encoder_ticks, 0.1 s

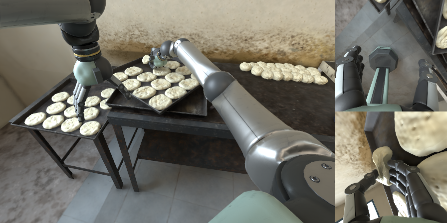R joints 76 32 -43 31 -37 -26 -122, 909 -473 836, 81 -11 -58, -58 7 -81, 22, tips 0 -37 145, 23 1 147, 0 2 147, -23 1 146. L joints 135 -16 -126 64 -64 59 -100, 549 -101 939, 0 0 -100, 0 -100 0, 126, tips 0 76 145, 23 -74 147, 0 -74 147, -23 -74 147. Torso joints 519. Camera 126 -49 1252, 62 -41 -67, -55 -83 0
2910,2411,1560,2406,1629,1755,658,22,0,-37,145,23,1,147,0,2,147,-23,1,146,3580,1869,618,2781,1316,2716,909,126,0,76,145,23,-74,147,0,-74,147,-23,-74,147,519

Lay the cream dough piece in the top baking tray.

2907,2416,1561,2416,1627,1753,662,18,0,-35,144,23,0,146,0,2,146,-23,-1,146,3580,1868,618,2781,1316,2716,909,126,0,76,145,23,-74,147,0,-74,147,-23,-74,147,519
